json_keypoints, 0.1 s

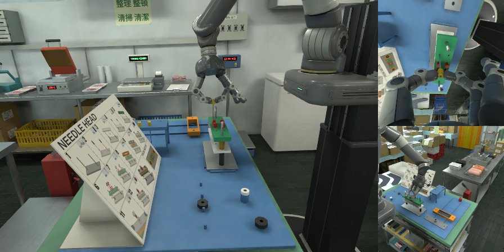R 453 8 214, -8 24 -97, -99 -10 6, 9, tips 0 -18 158, 30 100 174, 0 14 160, -30 107 171. Base. Camera 541 902 458, 1 -94 -35, -100 0 -3
{"arm": {"points": [462.6, -21.7, 330.4, 467.3, 9.0, 213.5, 438.8, 6.2, 215.2], "thumb": [0.0, -17.9, 157.6], "index": [30.3, 99.9, 173.5], "middle": [0.0, 14.1, 160.0], "ring": [-30.3, 106.5, 171.2]}, "base": [0.0, 0.0, 0.000]}

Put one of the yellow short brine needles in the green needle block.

{"arm": {"points": [462.5, -21.6, 327.3, 463.1, 8.6, 210.7, 443.2, 6.7, 211.8], "thumb": [0.0, -15.2, 156.6], "index": [30.3, 100.0, 173.5], "middle": [0.0, 10.1, 157.6], "ring": [-30.3, 111.8, 167.6]}, "base": [0.0, 0.1, 0.000]}
